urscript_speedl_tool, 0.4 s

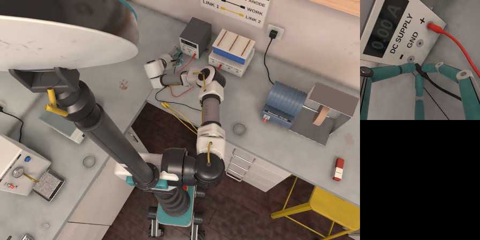R -113 1332 963, 41 60 69, -30 80 -52, 12, tips 0 -15 200, 9 5 203, -10 5 203. Base. Camera 2282, -8 92 38, 100 8 0

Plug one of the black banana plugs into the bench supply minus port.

speedl(in_tool([0.000, -0.006, 0.016, 0.00, 0.02, 0.01]), a=5)
rq_move(239)
set_thumb([0.000, 0.000, 0.000])
set_index([0.000, 0.000, 0.000])
set_middle([0.000, 0.000, 0.000])
set_base([0.000, 0.000, 0.000])
